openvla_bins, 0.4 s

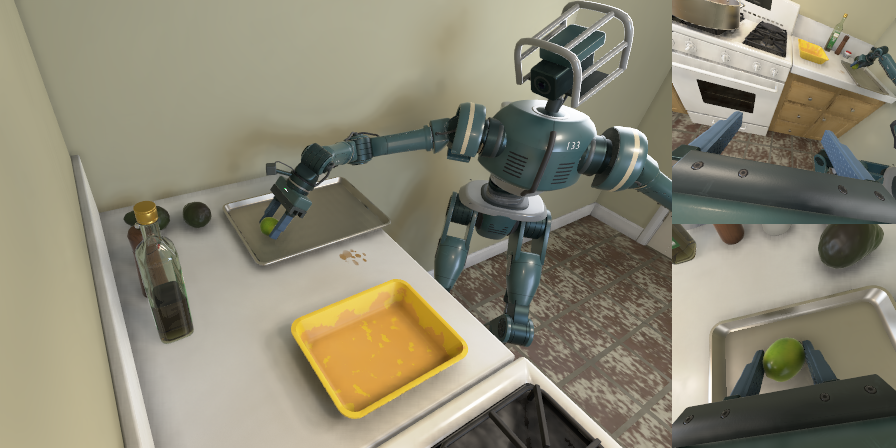R -167 8 1014, -58 79 21, -51 -55 66, 51. L 916 26 910, -85 52 -8, -45 -64 63, 110. Camera 659, 8 -79 -60

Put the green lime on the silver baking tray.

127 128 127 128 128 128 112 128 128 128 128 128 128 255
